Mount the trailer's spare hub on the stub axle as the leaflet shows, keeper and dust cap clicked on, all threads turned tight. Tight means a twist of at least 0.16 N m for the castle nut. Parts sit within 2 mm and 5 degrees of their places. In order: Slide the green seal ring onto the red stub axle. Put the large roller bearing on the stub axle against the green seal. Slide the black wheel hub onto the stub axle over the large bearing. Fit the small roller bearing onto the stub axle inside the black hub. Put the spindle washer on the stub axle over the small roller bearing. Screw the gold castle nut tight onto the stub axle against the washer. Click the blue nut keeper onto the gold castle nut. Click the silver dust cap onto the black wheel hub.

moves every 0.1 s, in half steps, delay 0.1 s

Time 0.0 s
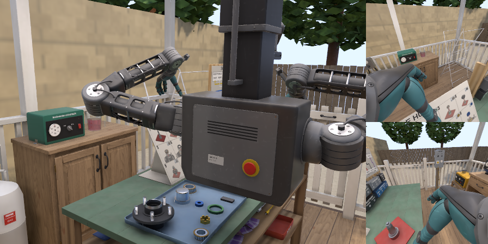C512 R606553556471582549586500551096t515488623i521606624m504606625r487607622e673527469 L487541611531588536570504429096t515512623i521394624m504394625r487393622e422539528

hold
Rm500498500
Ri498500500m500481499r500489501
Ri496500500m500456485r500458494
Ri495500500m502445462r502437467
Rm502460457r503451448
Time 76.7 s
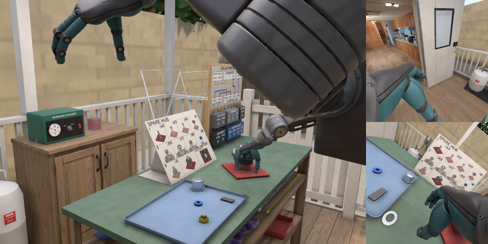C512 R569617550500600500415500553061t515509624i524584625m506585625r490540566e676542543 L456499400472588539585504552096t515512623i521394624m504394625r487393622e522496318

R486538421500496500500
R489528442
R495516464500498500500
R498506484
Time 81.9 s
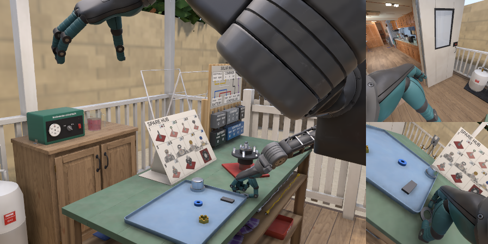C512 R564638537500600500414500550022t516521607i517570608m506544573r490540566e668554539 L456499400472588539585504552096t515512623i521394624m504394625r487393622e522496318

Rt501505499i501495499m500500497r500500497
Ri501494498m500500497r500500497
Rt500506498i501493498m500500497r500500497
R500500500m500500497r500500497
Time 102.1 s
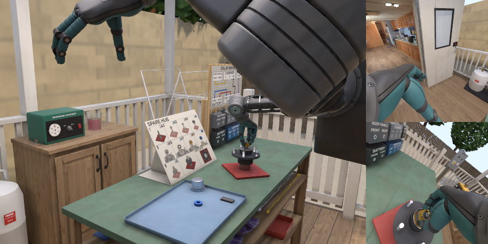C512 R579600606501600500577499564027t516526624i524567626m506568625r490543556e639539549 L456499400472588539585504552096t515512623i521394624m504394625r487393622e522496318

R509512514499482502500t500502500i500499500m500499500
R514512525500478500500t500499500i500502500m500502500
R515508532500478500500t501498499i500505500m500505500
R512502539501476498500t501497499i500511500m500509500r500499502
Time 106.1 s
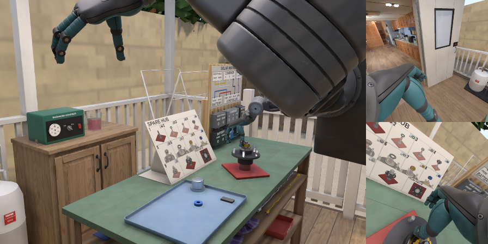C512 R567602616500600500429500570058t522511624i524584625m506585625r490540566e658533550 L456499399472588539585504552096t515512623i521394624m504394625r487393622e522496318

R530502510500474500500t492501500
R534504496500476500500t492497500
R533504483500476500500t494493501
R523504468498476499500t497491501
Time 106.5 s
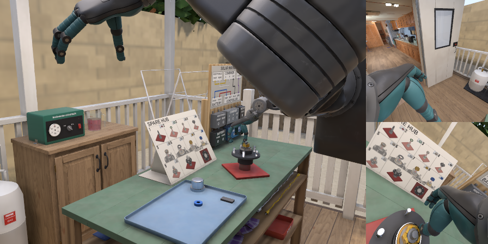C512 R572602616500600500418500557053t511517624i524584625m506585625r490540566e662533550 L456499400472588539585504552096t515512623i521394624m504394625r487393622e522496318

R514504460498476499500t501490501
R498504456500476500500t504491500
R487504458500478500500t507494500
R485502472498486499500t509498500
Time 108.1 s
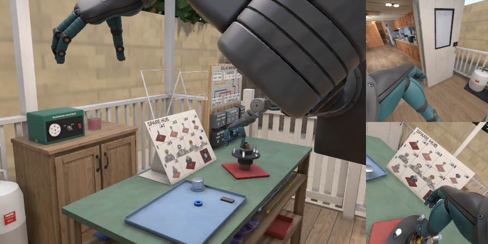C512 R564603610500600500408500540054t518515624i524584625m506585625r490540566e658535550 L456499399472588539585504552096t515512623i521394624m504394625r487393622e522496318

R513500533t494499500
R523500524t497496500
R529500514t498495500
R534502501t499493500e528490500
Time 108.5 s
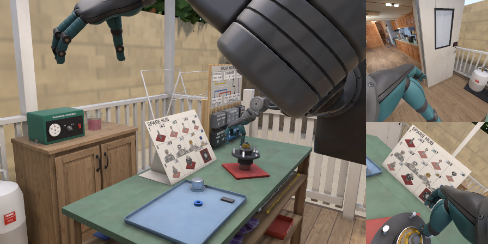C512 R568602615500600500408500540053t513516624i524584625m506585625r490540566e657536550 L456499400472588539585504552096t515512623i521394624m504394625r487393622e522496318

R535504488t500492500
R529504477t502490500
R517504468t504491500
R502502464t506493500
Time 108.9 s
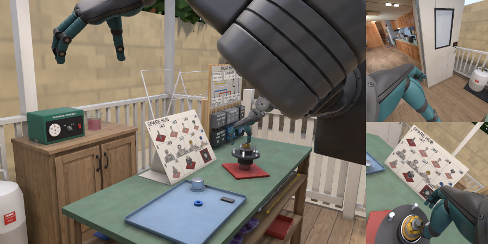C512 R574602612500600500408500540062t509508624i524584625m506585625r490540566e664534549 L456499400472588539585504552096t515512623i521394624m504394625r487393622e522496318

R488500465t507496500
R477500471t508500500
R469500481t508503501
R462500493t506506501
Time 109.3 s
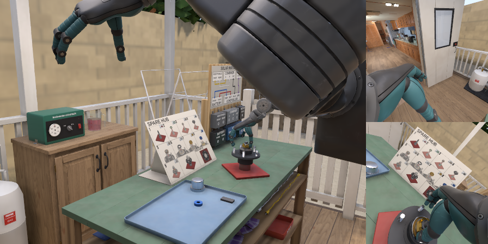C512 R571603606500600500408501540069t517501624i524584625m506585625r490540566e665534549 L456499400472588539585504552096t515512623i521394624m504394625r487393622e522496318

R462498502t502508500
R478498489t499510500
R502498473t497510500
R535500473t496505500
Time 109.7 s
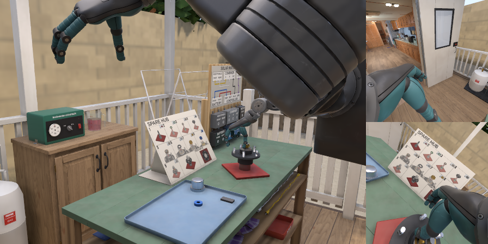C512 R567603604500600500408500540060t519509624i524584625m506585625r490540566e663534549 L456499400472588539585504552096t515512623i521394624m504394625r487393622e522496318

R556500488t497501500
R559500513t497499500
R547500528
R528500522t499499500
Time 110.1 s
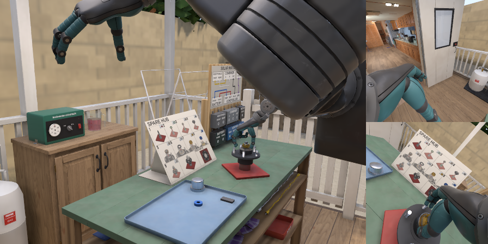C512 R578603605500600500409500540059t515510624i524584625m506585625r490540566e672533548 L456499399472588539585504552096t515512623i521394624m504394625r487393622e522496318

R510500508
hold
hold
R499500502500520500500t500506500i500494500m500494500
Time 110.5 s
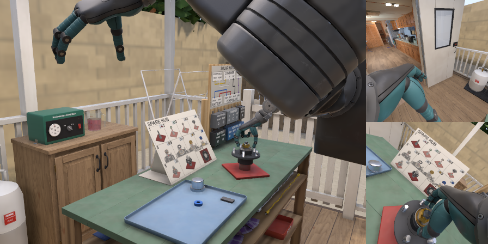C512 R579603606500600500408500540060t515510624i524584625m506585625r490540566e672533547 L456499399472588539585504552096t515512623i521394624m504394625r487393622e522496318

R500500500501540498500t500513500i500488500m500488500
R501500498501558498500i500488500m500488500
R500500500500568500500t500510500i500487500m500488500e502520494
R499498502500558500500t500509500i500488500m500488500
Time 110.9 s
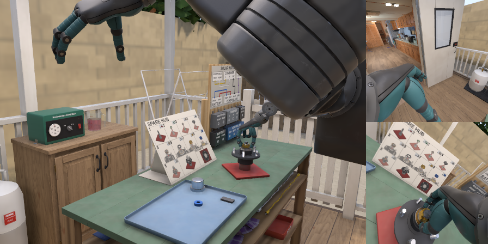C512 R579602606501600500429501570033t515522624i524570626m506571625r490540566e673533547 L456499400472588539585504552096t515512623i521394624m504394625r487393622e522496318

R500500500500530500500t500509500i499494500m500493500
R500498500t501503499i499497499m500498499
Rt503517495i498491497m500493496r500500498
Rt504529489i498484494m499486493r500500497
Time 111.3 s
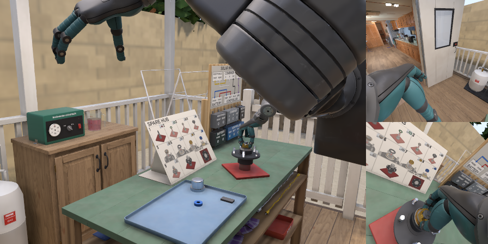C512 R579602606501600499439501579027t514525624i524567626m506567625r490540565e673535547 L456499400472588539585504552096t515512623i521394624m504394625r487393622e522497318

Rt504532488i497482494m499484493r500500497
Rt505533487i497480493m499482493r500500497
Rt504530489i497482494m500484494r500500497
R500498500500512500500t504523493i498485496m501488496r500500497
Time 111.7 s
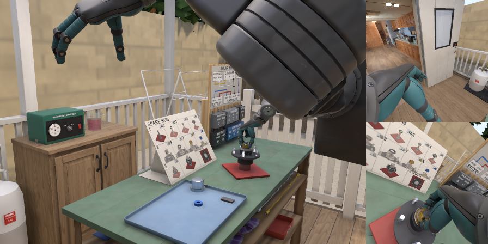C512 R579602606500600500439500579025t514526624i525566625m505566625r490540561e673535547 L456499400472588539585504552096t515512623i521394624m504394625r487393622e522497318

R500498500500532500500r500500497
R498500499500554500500r500501497
R498500499500576500500
R498500499500588500500t505526491i497485495m499486494r500501498
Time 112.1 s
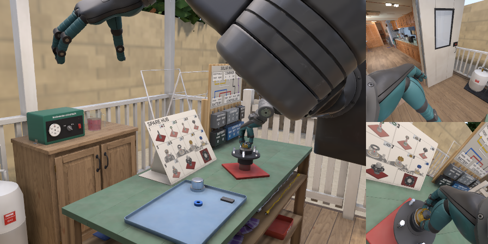C512 R579602606500600500469500595025t513526624i525565626m506567626r490541557e669537547 L456499400472588539585504552096t515512623i521394624m504394625r487393622e522497318

R500500500501594498500t506529489i496484494m499485493r500501499
R500498500501582498500t509532488i496483494m499483493
R500498500501564498500r500501499
R502498501498548499500t514531488
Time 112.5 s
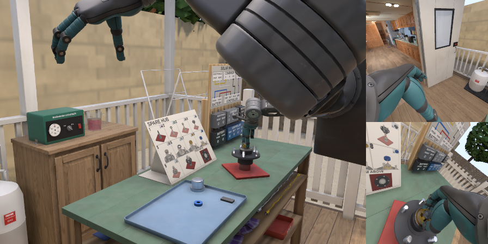C512 R578603606500600501524500597024t507527623i525564625m506567626r490542556e657542548 L456499399472588539585504552096t515512623i521394624m504394625r487393622e522497318

R502498501498542499500
R502498501498532499500t516530489m500484493e467500502
hold
Rt517528490i496484495
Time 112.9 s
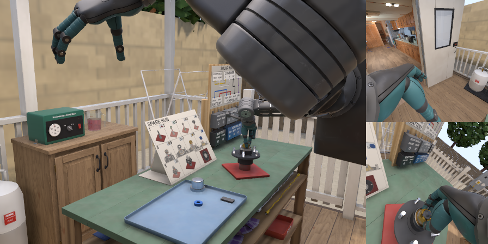C512 R579603606500600500544500590024t507527623i525564625m506567626r490543556e651543548 L456499399472588539585504552096t515512623i521394624m504394625r487393622e522496318

hold
R500498500500502500500t518528490i496485495m499485494
Rt519528490
Rm499486494
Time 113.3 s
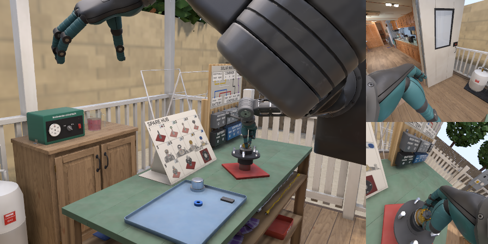C512 R579603606500600500544500590024t508527624i525564626m506566626r490543556e651543548 L456499399472588539585504552096t515512623i521394624m504394625r487393622e522496318

Rt520527490
hold
hold
hold
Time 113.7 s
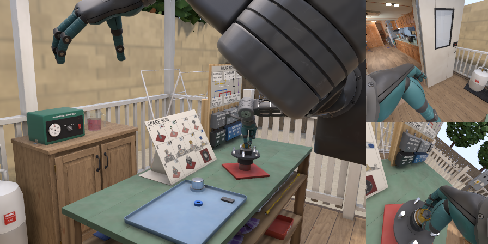C512 R579603606500600500544500590024t509526624i525565626m505566625r490543556e652543548 L456499399472588539585504552096t515512623i521394624m504394625r487393622e522496318

Rt511515496i497491497m500493497
Rt501501500i500499500m500499500
Rt500498500i500502500m500502500
Rt501496500i500504500m500505500
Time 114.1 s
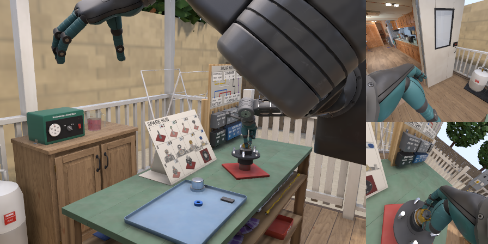C512 R579602606500600500544500590027t508524624i526566626m505566626r490543556e651543548 L456499399472588539585504552096t515512623i521394624m504394625r487393622e522496318

R500500500t503492500i500510500m500510500r500499502
Rt505490500i499512499m501509500r500499505
Rt505494501i499507500r500499506
Rt504499501i499502500r500499506
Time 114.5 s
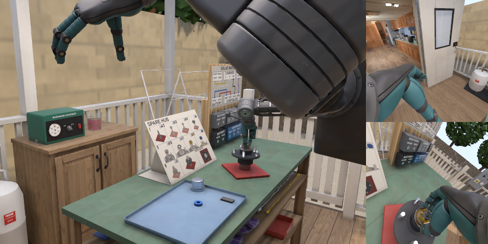C512 R579602606500600500545500589047t513515624i525578625m506576625r490541560e651543548 L456499400472588539585504552096t515512623i521394624m504394625r487393622e522496318

Rr500499505
Rr500499504
R500490500
R500472500
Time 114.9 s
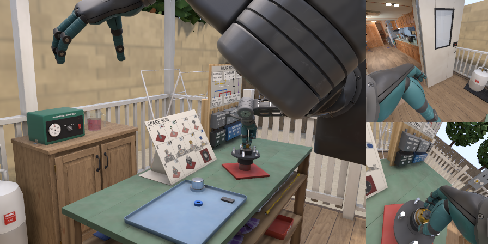C512 R579602606500600500545500589046t515516625i524577626m506577625r490540566e651543548 L456499399472588539585504552096t515512623i521394624m504394625r487393622e522496318

R494454493500496500500
R482448475500488500500
R469460453500478500500
R458490433500470500500
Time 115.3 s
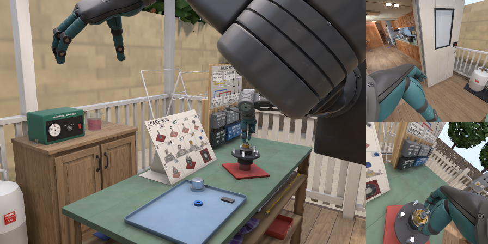C512 R575593601500600500538500593046t515516625i524577626m506577625r490540566e653541548 L456499400472588539585504552096t515512623i521394624m504394625r487393622e522496318

R450516422498464499500e503506497
R445526417498462499500e497508497
R444524419500460500500
R447526418500460500500
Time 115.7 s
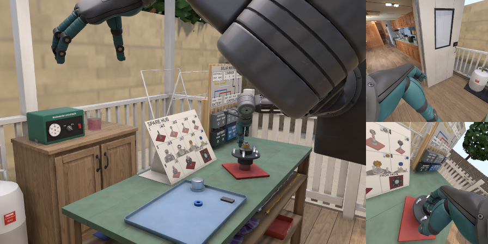C512 R565597585501600500512500599046t515516625i524577626m506577625r490540566e652543548 L456499400472588539585504552096t515512623i521394624m504394625r487393622e522496318

R447526418499462502500
R447526418499462502500
R446524420500462500500e478512496
R447524418500462500500e475510497
